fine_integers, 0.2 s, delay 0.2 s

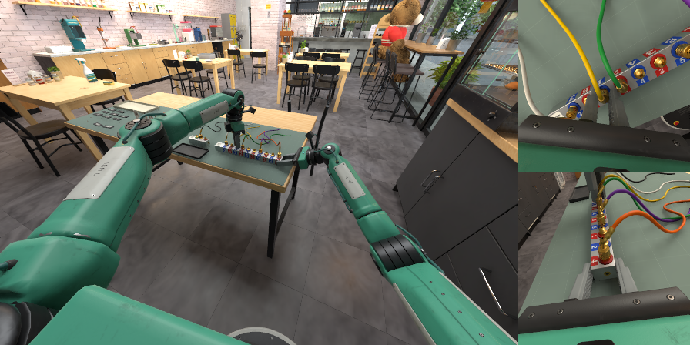R 767 90 20, 12 92 -38, 99 -13 0, 35. L 802 309 50, 0 0 -100, -76 -64 0, 15. Camera 139 23 471, 74 20 -64, 26 -97 0
76728,8999,2030,-16031,-14058,-10699,3476,80200,30899,4970,28468,-13232,-3,1531

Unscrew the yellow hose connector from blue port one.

76721,9024,2010,-16026,-14070,-10678,2443,80160,30927,5033,31360,-758,-33,866
